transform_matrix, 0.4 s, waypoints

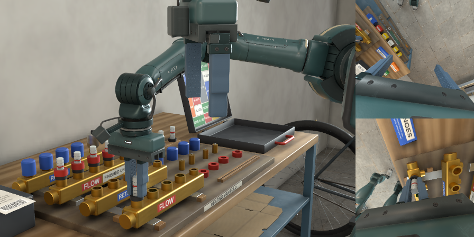R 553 -113 105, 0 0 -100, 71 -70 0, 15. L 504 230 362, 0 0 -100, 0 100 0, 110. Base. Camera 660 817 480, -20 -95 -24, -98 20 0
right matrix: 0.704 0.710 0.003 0.553 0.710 -0.704 0.002 -0.113 0.004 0.001 -1.000 0.105; gripper: 0.015
left matrix: -1.000 -0.002 0.001 0.504 -0.002 1.000 -0.001 0.230 -0.001 -0.001 -1.000 0.362; gripper: 0.110
base: 0.000 0.000 0.000

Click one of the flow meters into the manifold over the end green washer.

right matrix: 0.704 0.710 0.001 0.553 0.710 -0.704 0.000 -0.113 0.001 0.001 -1.000 0.107; gripper: 0.025
left matrix: -1.000 -0.002 0.001 0.504 -0.002 1.000 0.000 0.230 -0.001 0.000 -1.000 0.362
